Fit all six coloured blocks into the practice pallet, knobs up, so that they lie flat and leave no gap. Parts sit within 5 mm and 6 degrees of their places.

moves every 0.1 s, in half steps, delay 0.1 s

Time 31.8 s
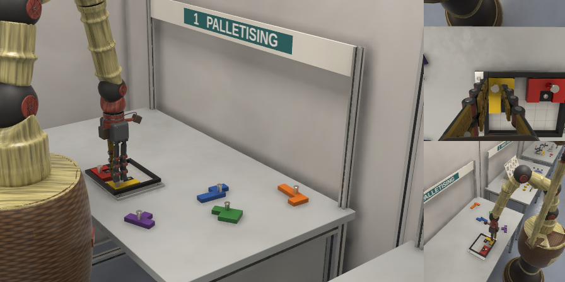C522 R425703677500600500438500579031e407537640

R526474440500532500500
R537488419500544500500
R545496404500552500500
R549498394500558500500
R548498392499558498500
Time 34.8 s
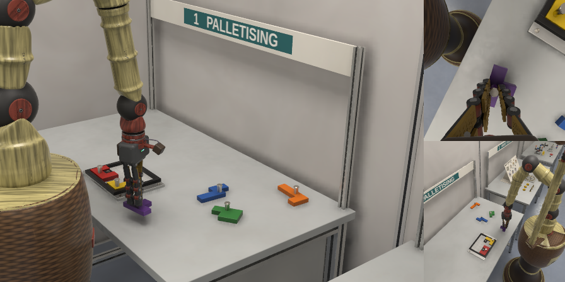C522 R443701639501600499546500589015e420532619

R466464578502570501500
R466482583502572501500
R466494583502574501500
R466496585502574501500
R466496583502574501500
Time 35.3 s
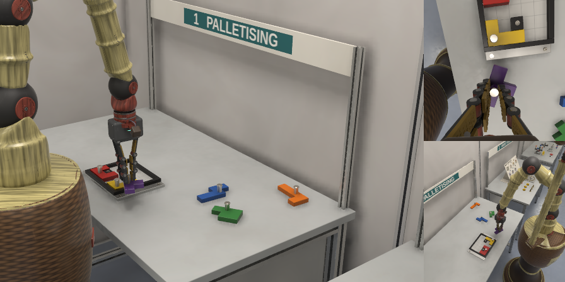C522 R435697661501600499591500541015e411531628

R463496581502574501500
R463496581502576501500
R466498583502574501500
R467504580502572501500
R470512575502566499500
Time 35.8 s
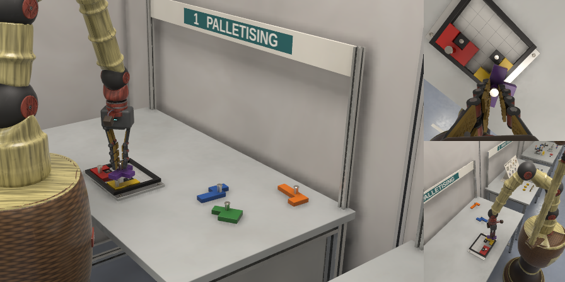C522 R426698684500600499596499473015e405535640

R474522560500554500500
R479528543502542501500
R488526524502526501500
R495518510502512499500
hold
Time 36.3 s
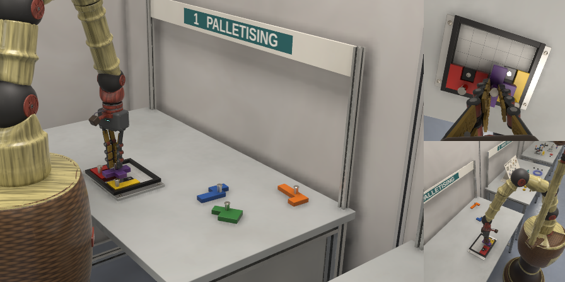C522 R422705695500600499582499443015e404542649

R498498499
hold
hold
hold
R499498498500498500500
R499500496
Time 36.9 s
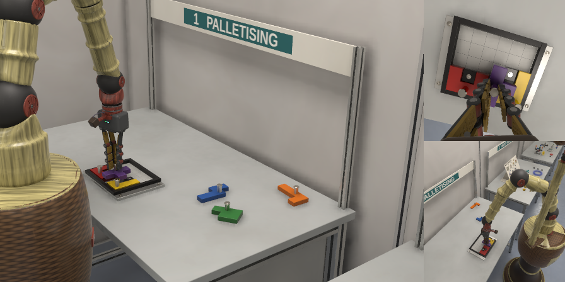C522 R421705695500600499582499443015e404543649

R499500496500498500500
R497502497
R498506499500498500500
R498508499
R499506498
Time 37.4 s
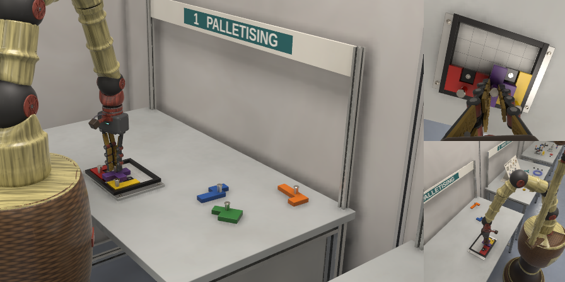C522 R421707695500600499583499444015e405544650

R499506496
R499506496
R497506497
R498506499
R498506499
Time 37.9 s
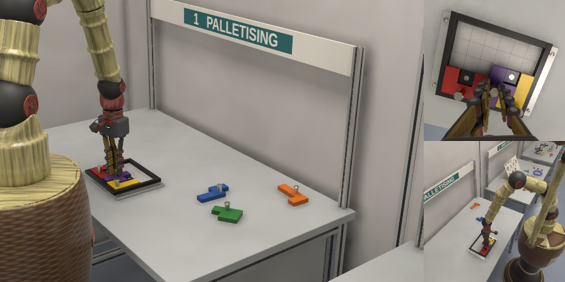C522 R421710695500600499583499444015e405546652

R499502498
hold
hold
R498496499
hold
hold
hold
R499496498500500500510
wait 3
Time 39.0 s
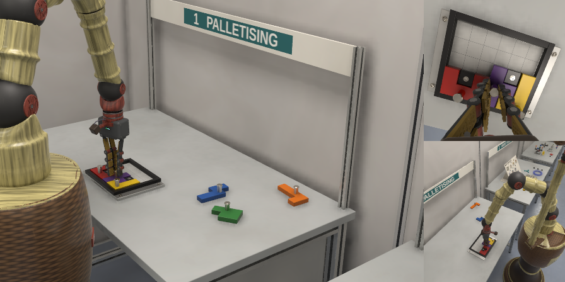C522 R421711695500600499583499444015e405547652

hold
hold
hold
hold
R497494497500500500503
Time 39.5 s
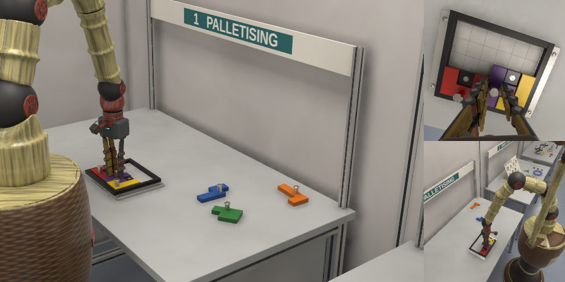C522 R421711695500600499583499444025e405547652

R499484496
R499472496502500499508
R499460496
R505456494500502500500
R518462497500506500500
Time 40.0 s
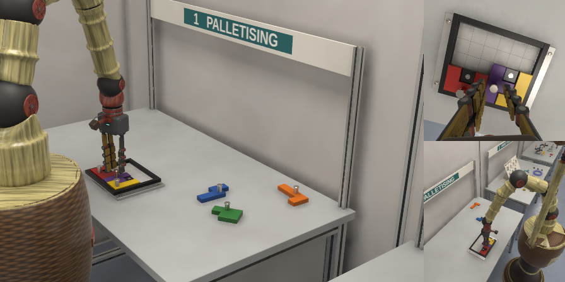C522 R422704694500600500583500444036e404541648

R536474494500512500500
R561488489500520500500
R583496484500528500500
R599498482500534500500
R608496479499536498500
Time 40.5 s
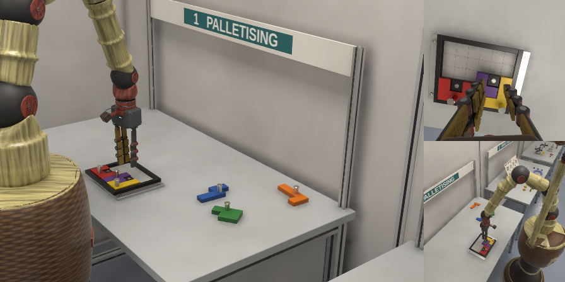C522 R437701692500600500572500430036e414541644

R612496478499536498500
R613494480499538498500
R611496480499538498500
R613496480499536498500
R613496480499536498500
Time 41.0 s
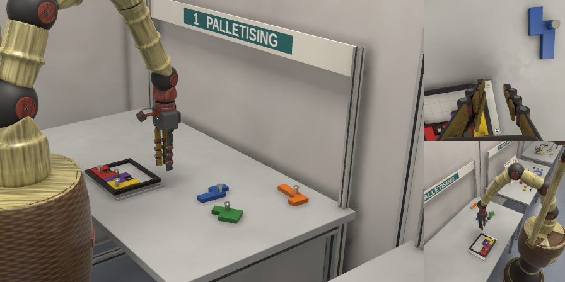C522 R465700688499600500546500411036e428545641

R613496480499538498500
R611496480499538498500
R611496480501538498500
R613496480501538498500
R612496478499536498500
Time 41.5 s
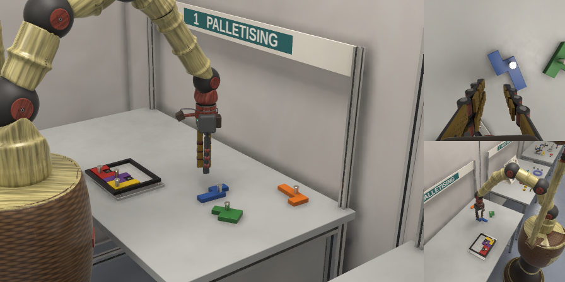C522 R497700683499600500512500401036e444552637

R613496480499536498500
R611496480499538498500
R611496480499538498500
R611496480499536496500
R611496480501536496500
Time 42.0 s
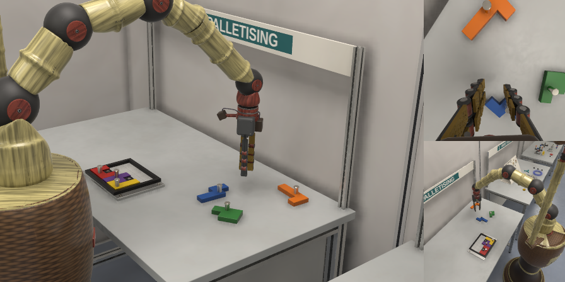C522 R531700678498600499473499404036e462568633

R608496479501536498500
R605498480501536498500
R593504483501532498500
R573512485499524498500
R549516490499516498500
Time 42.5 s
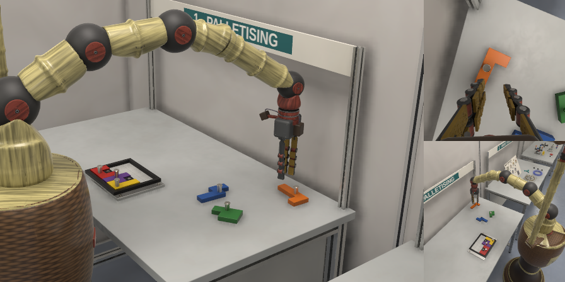C522 R560702673499600500444499417036e476589630

R526514495501510498500
R508508498
hold
hold
hold
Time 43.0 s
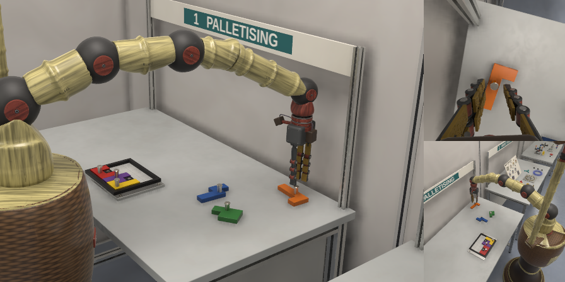C522 R566705672499600500439500421036e478594630

hold
hold
hold
R495494497
hold
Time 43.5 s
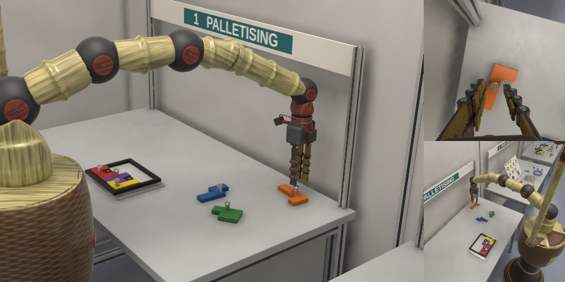C522 R566705673500600500439500421036e477594630

hold
hold
R497508497
R495518497500500500472
R495528497
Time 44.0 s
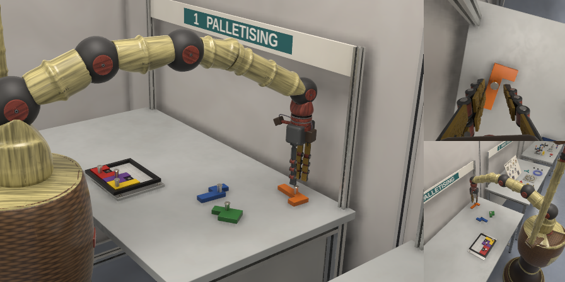C522 R565707673499600500439500421036e478596630

R497526497
R494522495
R497512497
R497504497
hold
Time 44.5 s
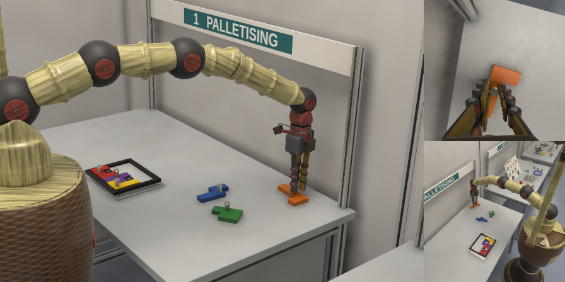C522 R565713673499600500439500421016e478600630

hold
R491488498
R484474501
R466450506
R445436510
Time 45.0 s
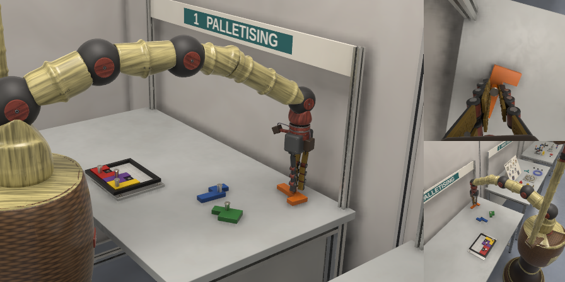C522 R563710673500600500439500421015e476592630

R420432517500498500500
R402444520
R395464524
R391482525499498502500
R389494526
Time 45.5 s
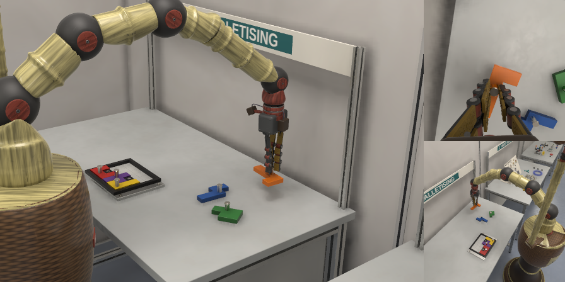C522 R539698679501600500440501420015e462568633

R389494526501498502500
R388494524501498502500
R388494524
R386494525501498502500
R389494526500496500500
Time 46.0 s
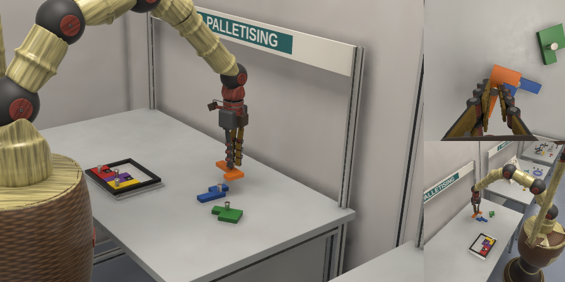C522 R509697686500600500442500419015e446555638

R389494526
R389496526501498502500
R389494526
R389494526499498502500
R388494524
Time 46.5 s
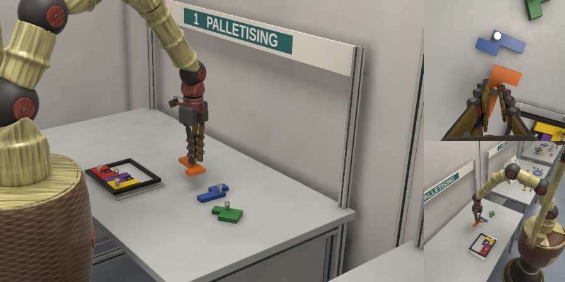C522 R479697694501600500444500417015e431547642

R388496524501498502500
R393502525
R400510523501498502500
R420520519
R441524513501498502500
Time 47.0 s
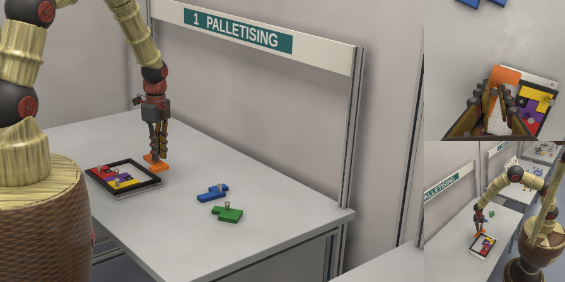C522 R450699701501600499445500416015e417545648

R466524506
R484516503
R494504500
R497498497
hold
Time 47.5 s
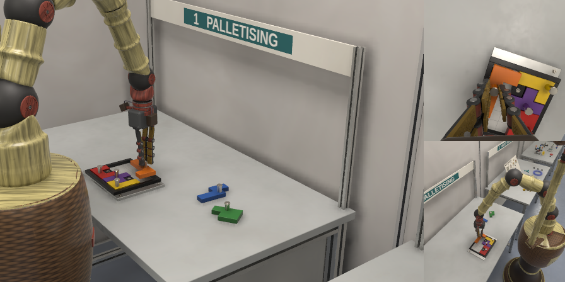C522 R444704702500600499446499416015e416547650

hold
hold
R498500499500498500500
R498504499
R497506497
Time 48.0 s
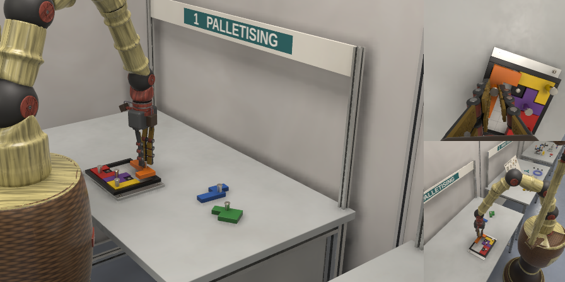C522 R444705702500600499446499416015e416548651

R499506496
R499506498
R499506498
R499506498
R499506498
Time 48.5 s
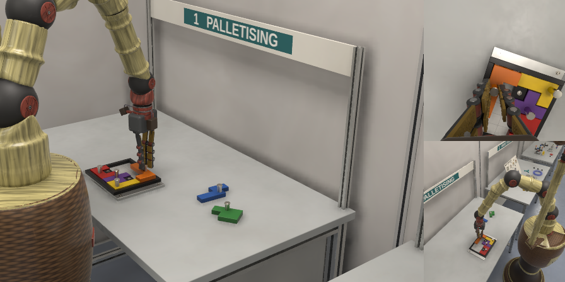C522 R444708702500600499446499416015e417550652

R498504499
R498504499
hold
R499498496
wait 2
R498498499500498500510
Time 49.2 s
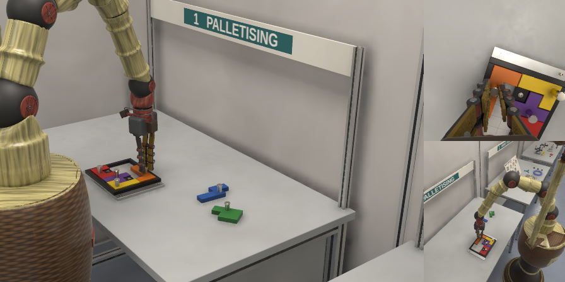C522 R444710702500600499446499416015e417551653

R498498499500498500509
hold
hold
hold
hold
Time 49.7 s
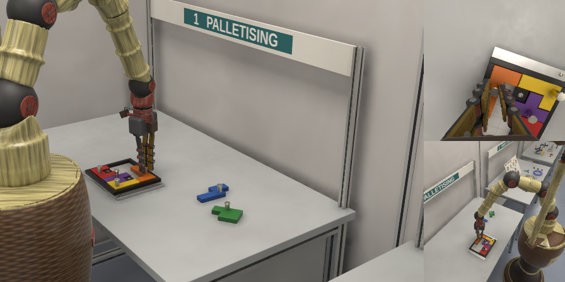C522 R444710702500600499447499415021e417552653

hold
hold
R499494496500500500504
R499486496
R501474498502502499512
R512462492
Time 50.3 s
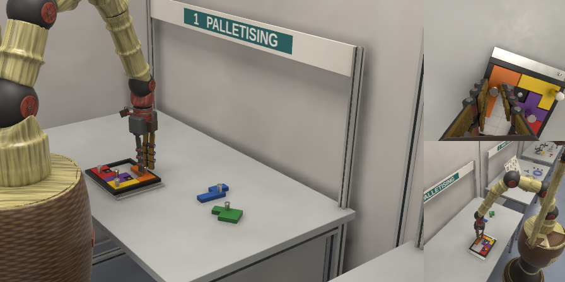C522 R444708702500600500447500415024e417550652

R525456485500504500500
R547462474500508500500
R567472466500512500500
R586484458498514501500
R595492456498514499500
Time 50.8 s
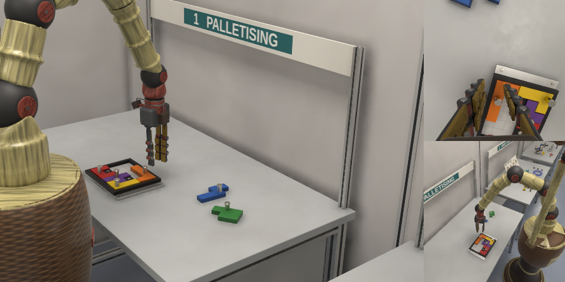C522 R459700695499600500440500420036e424546644

R599498453499516498500
R599496453499516498500
R598496451499516498500
R599496453499516498500
R594500452499516498500
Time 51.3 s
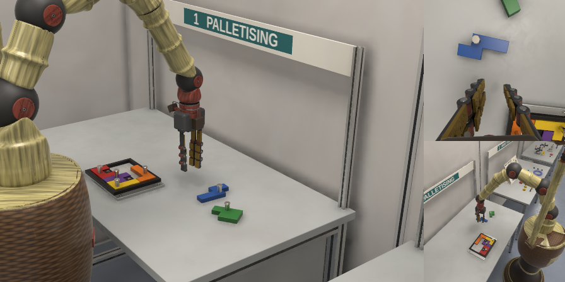C522 R487700683499600500428499430036e438549637

R589504455499514498500
R573510464499510498500
R553516474499508498500
R529514483499506498500
R510510493
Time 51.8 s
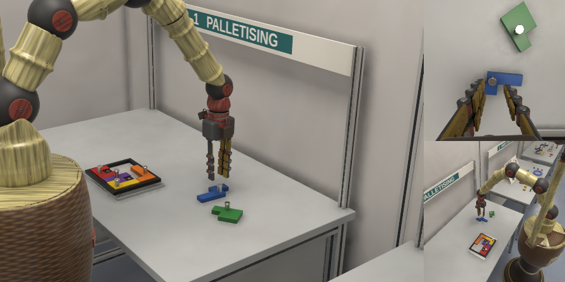C522 R505704675499600499422499437036e449555633

R501504498
hold
hold
R499496498
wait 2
R499508496
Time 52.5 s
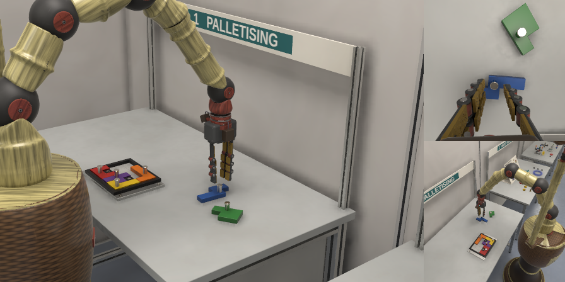C522 R505705675500600499422499437036e449556633

R499518496500500500472
R499526498
R500528500
R497524497
R497514497
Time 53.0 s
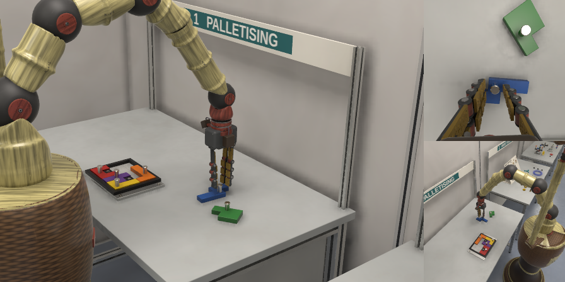C522 R505712675499600499422499437026e452561635

hold
R498498499502500499500
hold
hold
R494486500500498500500
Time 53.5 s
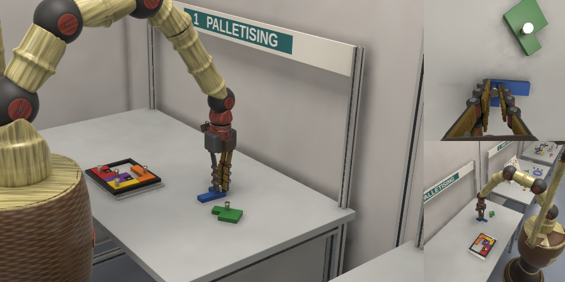C522 R505713675499600500422499438015e452562635

R487472504500492500500
R472450512500482500500
R451436518500472500500
R429436529500460500500
R413446538500448500500
